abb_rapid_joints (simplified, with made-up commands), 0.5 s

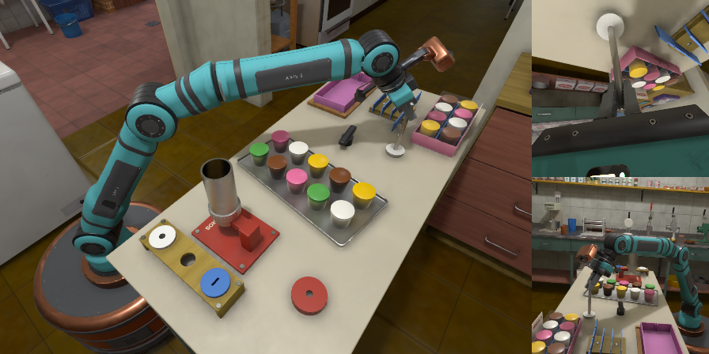R joints -29 31 52 0 59 0, 955 499 145, 53 30 -79, -49 87 1, 12. Base. Camera 898 -290 642, -31 61 -73, 91 41 -4
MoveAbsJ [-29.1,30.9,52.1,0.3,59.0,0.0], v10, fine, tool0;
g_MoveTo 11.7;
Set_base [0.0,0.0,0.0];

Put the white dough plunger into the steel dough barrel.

MoveAbsJ [-29.0,30.9,48.8,-0.2,62.6,0.7], v50, fine, tool0;
g_MoveTo 0.0;
Set_base [0.1,0.1,0.0];
